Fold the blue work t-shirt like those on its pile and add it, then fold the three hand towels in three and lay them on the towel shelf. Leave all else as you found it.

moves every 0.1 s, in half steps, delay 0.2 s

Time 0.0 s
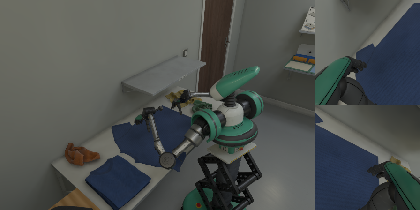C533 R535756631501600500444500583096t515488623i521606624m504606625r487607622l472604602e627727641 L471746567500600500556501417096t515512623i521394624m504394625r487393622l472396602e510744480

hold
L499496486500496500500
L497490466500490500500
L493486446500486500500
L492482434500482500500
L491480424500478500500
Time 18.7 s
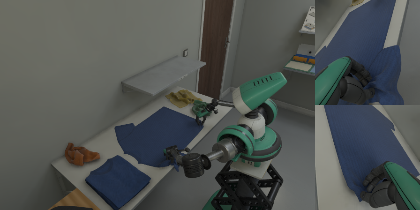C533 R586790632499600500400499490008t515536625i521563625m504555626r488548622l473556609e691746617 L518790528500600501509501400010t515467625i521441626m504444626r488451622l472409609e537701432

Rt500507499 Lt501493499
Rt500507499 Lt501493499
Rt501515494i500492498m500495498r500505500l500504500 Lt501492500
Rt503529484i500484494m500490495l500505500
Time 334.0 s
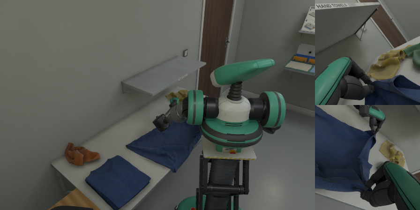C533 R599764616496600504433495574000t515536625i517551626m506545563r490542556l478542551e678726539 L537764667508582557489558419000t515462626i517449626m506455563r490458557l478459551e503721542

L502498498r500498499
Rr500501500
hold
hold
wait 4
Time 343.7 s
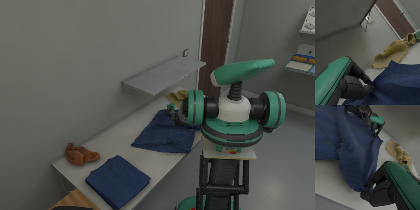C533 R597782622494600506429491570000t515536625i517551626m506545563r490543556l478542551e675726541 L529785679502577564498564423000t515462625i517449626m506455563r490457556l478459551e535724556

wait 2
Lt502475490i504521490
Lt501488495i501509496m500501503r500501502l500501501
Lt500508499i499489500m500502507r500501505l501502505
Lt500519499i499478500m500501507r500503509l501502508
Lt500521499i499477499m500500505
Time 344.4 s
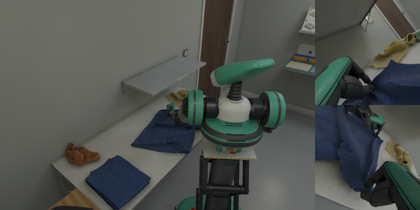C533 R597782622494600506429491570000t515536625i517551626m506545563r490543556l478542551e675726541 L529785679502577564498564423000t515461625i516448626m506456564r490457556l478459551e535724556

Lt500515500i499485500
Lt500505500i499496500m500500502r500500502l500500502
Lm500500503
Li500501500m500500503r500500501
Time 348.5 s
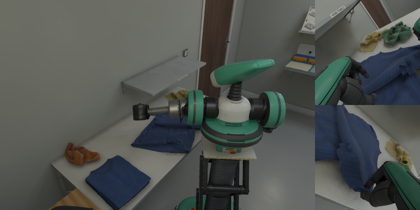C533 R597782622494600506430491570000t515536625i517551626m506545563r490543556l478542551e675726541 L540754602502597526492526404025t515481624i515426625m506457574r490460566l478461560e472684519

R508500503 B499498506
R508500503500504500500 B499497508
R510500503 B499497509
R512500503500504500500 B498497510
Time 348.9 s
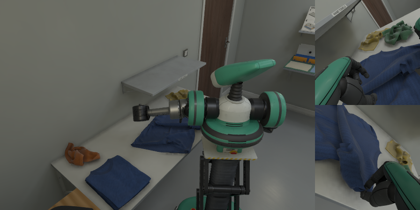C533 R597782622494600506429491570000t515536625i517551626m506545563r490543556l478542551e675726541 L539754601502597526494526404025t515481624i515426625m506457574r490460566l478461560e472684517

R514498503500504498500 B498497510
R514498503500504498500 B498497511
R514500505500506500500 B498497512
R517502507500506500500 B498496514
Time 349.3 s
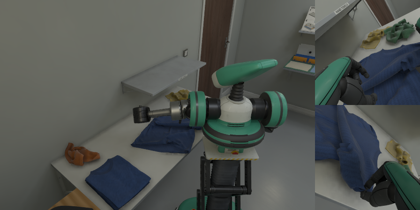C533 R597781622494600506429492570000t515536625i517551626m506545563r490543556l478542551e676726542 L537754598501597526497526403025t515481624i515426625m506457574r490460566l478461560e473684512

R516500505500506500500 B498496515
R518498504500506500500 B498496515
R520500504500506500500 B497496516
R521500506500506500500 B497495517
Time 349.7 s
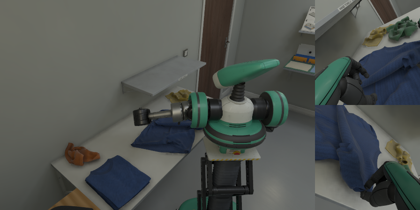C533 R597782622494600506430491570000t515536625i517551626m506545563r490543556l478542551e678726544 L535754594500597526501526403025t515481624i515426625m506457574r490460566l478461560e474684505

R521500506500508500500 B497495518
R523498506500508500500 B497495518
R523500508500508500500 B497495519
R523500508500508500500 B497494520
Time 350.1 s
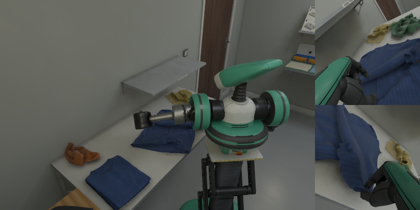C533 R597782622494600506430491571000t515536625i517551626m506545563r490543556l478542551e679726545 L532754590499597526505526404025t515481624i515426625m506457574r490460566l478461560e476684499

R525500508500508500500 B496494521
R527500508500508500500 B496494521
R527498506500508500500 B496494521
R525498506500508500500 B496493522
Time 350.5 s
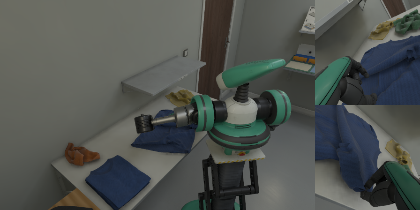C533 R597782622494600506430491570000t515536625i517551626m506545563r490543556l478542551e681726547 L529754584497597526512526404025t515481624i515426625m506457574r490460566l478461560e479684488

R527500510500510498500 B496493523
R529500509500510498500 B497493524
R529500509500510500500 B496494524
R529500509500510500500 B496493524
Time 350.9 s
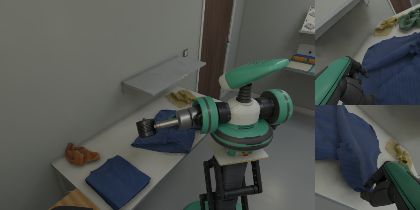C533 R597782622494600506430492571000t515536625i517551626m506545563r490543556l478542551e683726550 L526754577495597526518526405025t515481624i515426625m506457574r490460566l478461560e483684479

R529500507502510500500 B496493524
R529498507502510500500 B496493525
R531500509500510500500 B496493526
R531498509500510500500 B496493526
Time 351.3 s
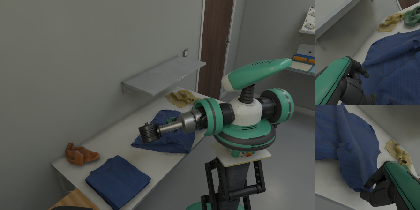C533 R597782622494600506430491571000t515536625i517551626m506545563r490543556l478542551e685726552 L524754571494597525524526406025t515481624i515426625m506457574r490460566l478461560e486684471

R531498509500510500500e520492496 B496493526
R531500509500510500500 B495493526
R531500509500510500500 B495492526
R531500507500510500500 B496492526
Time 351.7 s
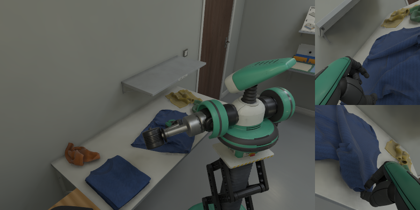C533 R597781622494600506429491570000t515536625i517551626m506545563r490543556l478542551e688726555 L521754563492597525531526409025t515481624i515426625m506457574r490460566l478461560e491684461

R531498509500512500500 B496492526
R531500511500512500500 B496493526
R531502511500510500500 B495493526
R531500509500510500500 B496493526
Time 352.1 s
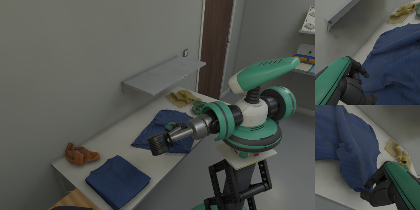C533 R597782622494600506430491571000t515536625i517551626m506545563r490543556l478542551e690725558 L520754555490597524538526411025t515481624i515426625m506457574r490460566l478461560e498684451

R531498507500510498500 B496492526
R531498509500510498500 B496492526
R531500511500510500500 B495492526
R531500509500510500500 B495493526
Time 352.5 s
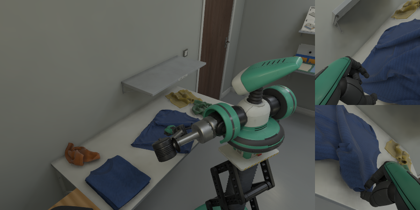C533 R597781622494600506429492570000t515536625i517551626m506545563r490543556l478542551e692724563 L519754546488597523545526415025t515481624i515426625m506457574r490460566l478461560e506684439

R531500507500510500500 B496493526
R529498507500510500500 B496493525
R529500509500510500500 B496493524
R529500509500510500500 B496493524
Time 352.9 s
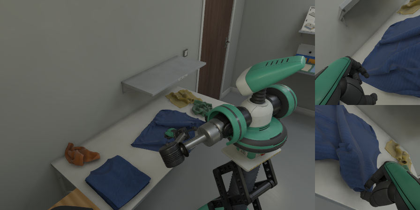C533 R597782621494600506429491570000t515536625i517551626m506545563r490543556l478542551e694724565 L518754539486597522551526418025t515481624i515426625m506457574r490460566l478461560e512684432

R529500509500510500500 B496493524
R527498510500510500500 B496494524
R527500508500508500500 B496494523
R525500506500508498500 B496494522
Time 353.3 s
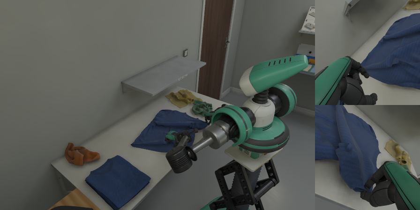C533 R597781622494600506430491571000t515536625i517551626m506545563r490543556l478542551e696723570 L519754531485597521557526422025t515481624i515426625m506457574r490460566l478461560e522684423

R525498508500508498500 B496494521
R525500508500510500500 B497494521
R525500508500508500500 B497494521
R523500508500508500500 B497494520
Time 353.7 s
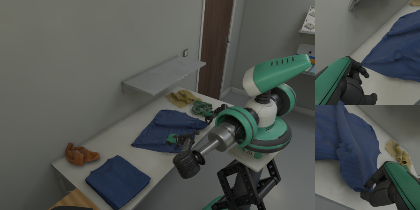C533 R597781621494600506429492570000t515536625i517551626m506545563r490543556l478542551e697723573 L519754525484597520561526425025t515481624i515426625m506457574r490460566l478461560e528684418

R523500508500508500500 B497494519
R523500506502508500500 B497495518
R521498506502506500500 B497495518
R518500504500506500500 B497495517
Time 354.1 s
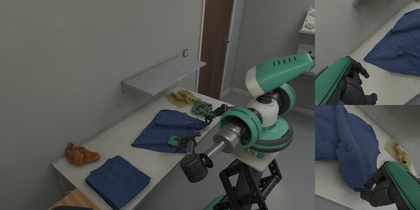C533 R597782622494600506430491571000t515536625i517551626m506545563r490543556l478542551e698722577 L520754518482597519566526430025t515481624i515426625m506457574r490460566l478461560e536684411

R519498506500506500500 B497495516
R519500506500506500500e512492503 B497496515
R517498507500506500500 B498496514
R514500505500506500500 B498496513
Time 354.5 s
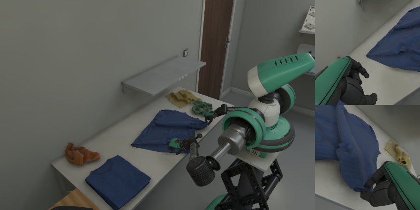C533 R597782622494600506429491570000t515536625i517551626m506545563r490543556l478542551e699721580 L521754513481597518569526433025t515481624i515426625m506457574r490460566l478461560e543684407

R514500505500506500500 B498497512
R514500503 B498497512
R512498503500504500500 B498497511
R510498503500504500500 B498497509
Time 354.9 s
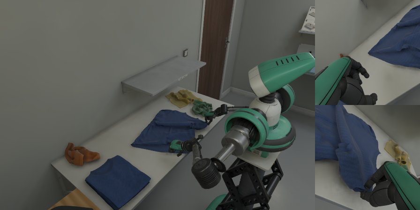C533 R597782621494600506430491571000t515536625i517551626m506545563r490543556l478542551e700720582 L522754510481597518571526435025t515481624i515426625m506457574r490460566l478461560e546684405

R510500503 B499498508
R508500503500502500500 B499498508
R506500503500504500500 B499498507
R506500501 B499498505
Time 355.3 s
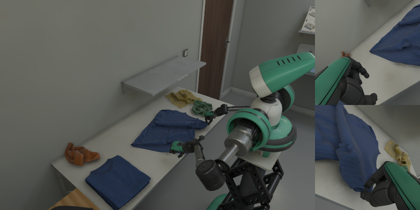C533 R597781621494600506429491570000t515536625i517551626m506545563r490543556l478542551e700719584 L523754507480597517573526437025t515481624i515426625m506457574r490460566l478461560e550684403

R506500501 B499499504
R504500502 B499499504
hold
R502498500
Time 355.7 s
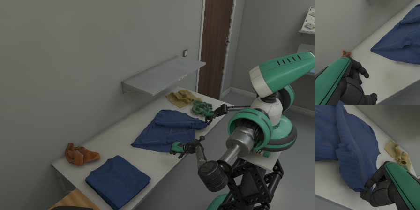C533 R597782621493600506429491570000t515536625i517551626m506545563r490543556l478542551e700719585 L524754505480597517574526438025t515481624i515426625m506457574r490460566l478461560e552684402

hold
R500500500500502500500
hold
hold
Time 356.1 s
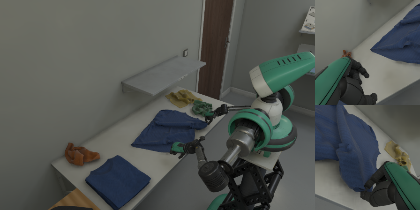C533 R597782621494600506429491570000t515536625i517551626m506545563r490543556l478542551e700719585 L524754505480597517574526438025t515481624i515426625m506457574r490460566l478461560e553684401

hold
L509508515500504500500t500502500i500497500
L519516532500506500500
L530524548500510500500t500502500i500498500
L535528557500512500500
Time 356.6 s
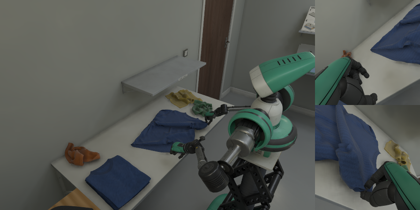C533 R597782621494600506430491571000t515536625i517551626m506545563r490543556l478542551e700719585 L524755506480597517574526438025t515481624i515425625m506457574r490460566l478461560e553686401

L540534567500514500500
L545536572500516500500
L547536574500516500500
L545536572502516500500
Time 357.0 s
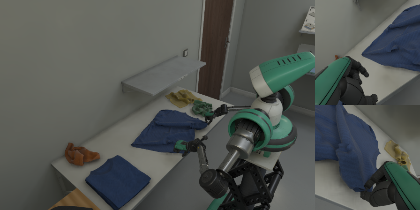C533 R597782621494600506430491571000t515536625i517551626m506545563r490543556l478542551e700719585 L531761517482597518569525432028t515483624i515423625m506457574r490460566l478461560e557704407

L542534569502514500500e511554553
L538532561500512502500
L533526551500510500500
L526520540502510500500
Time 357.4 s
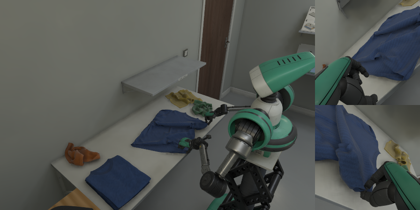C533 R597782621494600506430491571000t515536625i517551626m506545563r490543556l478542551e700719585 L540768533484597520561526425028t515483624i515423625m506457574r490460566l478461560e560718419

L514510523502506500500
hold
hold
hold
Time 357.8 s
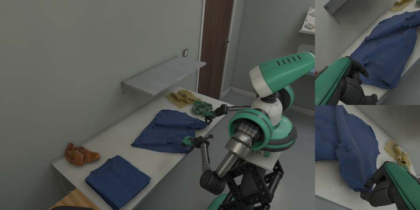C533 R597782621494600506430491571000t515536625i517551626m506545563r490543556l478542551e700719585 L546773541485597521555526421028t515483624i515423625m506457574r490460566l478461560e562724426

hold
L512512523498494500500
L522528544498488498500
L525546552498484498500
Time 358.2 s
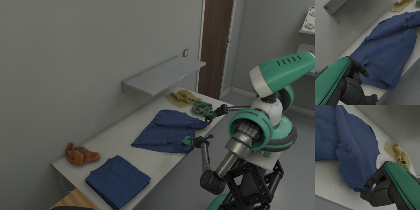C533 R597782621494600506430491571000t515536625i517551626m506545563r490543556l478542551e700719585 L546773541485597521556526421028t515483624i515423625m506457574r490460566l478461560e563726428

L518556545498482498500
L513562529e530526542
L505558514e518512522
L500536502e509504509
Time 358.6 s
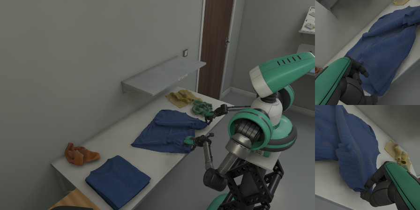C533 R597782622494600506430491571000t515536625i517551626m506545563r490543556l478542551e700719585 L550783551484597518565524428028t515483624i515423625m506457574r490460566l479461560e570734440

L500514500e504502502
hold
hold
Lt500497500i500503500
